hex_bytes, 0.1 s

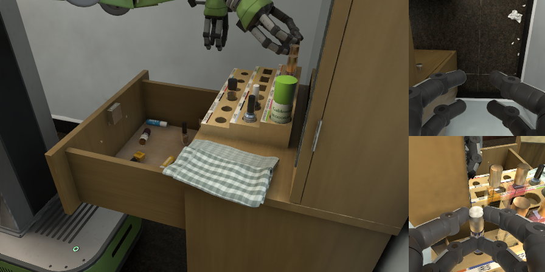R 202 253 736, 73 50 -47, -54 0 -84, 9, tips 18 -13 146, 18 12 146, -18 5 145, -18 -5 145. L 40 353 1020, 0 100 0, 30 0 95, 23, tips 19 20 146, 18 -19 146, -18 -19 147, -18 20 147. Base. Camera 564, 1 57 82, 100 -1 0

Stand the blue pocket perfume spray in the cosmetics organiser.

7E4804810800800800FFF800800800800800800800800800800800800800800800800800800D09800800800800800800800800800800800800800800800
